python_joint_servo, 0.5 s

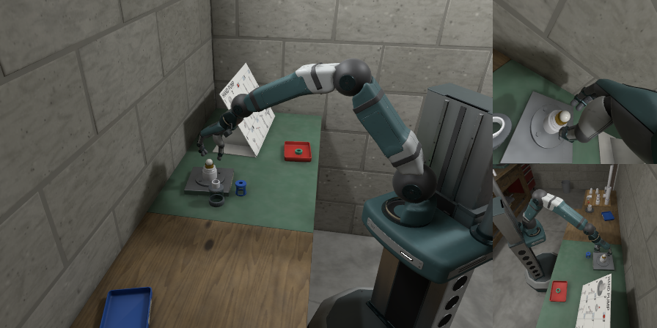R joints 54 32 88 21 0, 458 -526 889, 2 -3 -100, 59 -81 4, 48, tips 15 16 124, 21 79 125, 4 79 125. Torso joints 485. Base. Camera 874 596 1572, -38 -77 -52, -90 44 0
arm.servo_j([0.945, 0.560, 1.529, 0.371, -0.002])
arm.gripper.move(0.048)
arm.move_thumb(0.015, 0.016, 0.124)
arm.move_index(0.021, 0.079, 0.125)
arm.move_middle(0.004, 0.079, 0.125)
torso.move(0.485)
base.move(0.000, 0.000, 0.000)

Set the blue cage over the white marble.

arm.servo_j([0.945, 0.313, 1.935, 0.214, -0.001])
arm.gripper.move(0.054)
arm.move_thumb(0.015, 0.013, 0.124)
arm.move_index(0.021, 0.081, 0.125)
arm.move_middle(0.004, 0.081, 0.125)
